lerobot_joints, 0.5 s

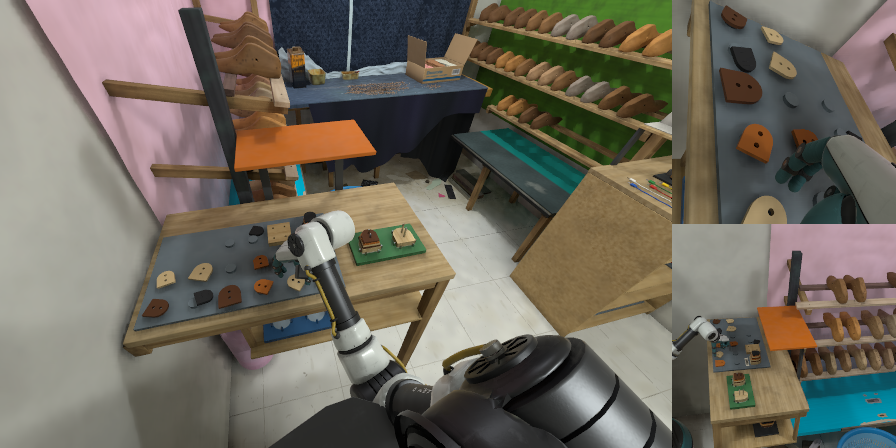R joints 14 0 114 20 -96 -27, 467 -167 47, 0 0 -100, 82 57 0, 60, tips 15 9 125, 24 84 125, 7 85 126, -10 40 66, -21 39 60. Torso joints 457. Base. Head -31 44. Camera 61 -46 624, 62 -38 -69, -52 -85 0
{"j1.pos": 14.3, "j2.pos": -0.4, "j3.pos": 114.0, "j4.pos": 20.0, "j5.pos": -96.4, "j6.pos": -27.0, "grip.pos": 63, "thumb_x.pos": 15.0, "thumb_y.pos": 9.2, "thumb_z.pos": 124.6, "index_x.pos": 23.9, "index_y.pos": 83.9, "index_z.pos": 125.4, "middle_x.pos": 6.6, "middle_y.pos": 84.7, "middle_z.pos": 125.6, "ring_x.pos": -9.6, "ring_y.pos": 40.5, "ring_z.pos": 66.1, "little_x.pos": -21.0, "little_y.pos": 38.9, "little_z.pos": 59.7, "t1.pos": 457.1, "forward.pos": 0.0, "left.pos": 0.0, "turn_left.pos": 0.0, "pan.pos": -31.5, "tilt.pos": 43.5}

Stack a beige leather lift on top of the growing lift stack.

{"j1.pos": 12.5, "j2.pos": -0.7, "j3.pos": 112.2, "j4.pos": 19.4, "j5.pos": -92.8, "j6.pos": -28.3, "grip.pos": 63, "thumb_x.pos": 15.1, "thumb_y.pos": 9.3, "thumb_z.pos": 124.6, "index_x.pos": 23.9, "index_y.pos": 83.7, "index_z.pos": 125.4, "middle_x.pos": 6.5, "middle_y.pos": 85.1, "middle_z.pos": 125.6, "ring_x.pos": -9.6, "ring_y.pos": 40.6, "ring_z.pos": 65.5, "little_x.pos": -21.2, "little_y.pos": 39.4, "little_z.pos": 59.4, "t1.pos": 457.1, "forward.pos": 0.0, "left.pos": 0.0, "turn_left.pos": 0.0, "pan.pos": -31.4, "tilt.pos": 43.5}
